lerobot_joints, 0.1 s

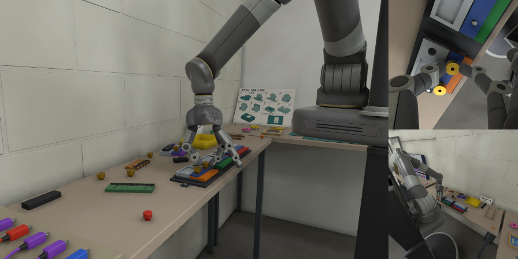R joints -97 47 -60 120 39 60 130, 356 332 853, -5 -3 -100, -81 -59 5, 18, tips 0 -23 175, 30 95 176, 0 19 177, -30 100 174. Torso joints 737. Base. Camera -129 963 1085, 64 -75 -17, -76 -65 1
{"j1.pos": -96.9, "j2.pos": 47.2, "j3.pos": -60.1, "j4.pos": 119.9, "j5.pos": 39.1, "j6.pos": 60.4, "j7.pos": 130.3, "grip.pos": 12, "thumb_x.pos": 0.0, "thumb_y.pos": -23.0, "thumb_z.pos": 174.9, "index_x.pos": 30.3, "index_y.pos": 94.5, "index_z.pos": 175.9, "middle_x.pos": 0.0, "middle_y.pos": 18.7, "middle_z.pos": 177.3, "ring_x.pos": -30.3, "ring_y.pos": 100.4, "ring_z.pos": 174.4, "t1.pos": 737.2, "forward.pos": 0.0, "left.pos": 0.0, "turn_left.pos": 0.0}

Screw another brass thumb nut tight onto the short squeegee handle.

{"j1.pos": -97.0, "j2.pos": 47.2, "j3.pos": -60.3, "j4.pos": 120.0, "j5.pos": 39.2, "j6.pos": 60.5, "j7.pos": 130.9, "grip.pos": 15, "thumb_x.pos": 0.0, "thumb_y.pos": -25.5, "thumb_z.pos": 174.9, "index_x.pos": 30.3, "index_y.pos": 95.2, "index_z.pos": 176.0, "middle_x.pos": 0.0, "middle_y.pos": 21.3, "middle_z.pos": 177.3, "ring_x.pos": -30.3, "ring_y.pos": 100.0, "ring_z.pos": 174.6, "t1.pos": 737.3, "forward.pos": 0.0, "left.pos": 0.0, "turn_left.pos": 0.0}
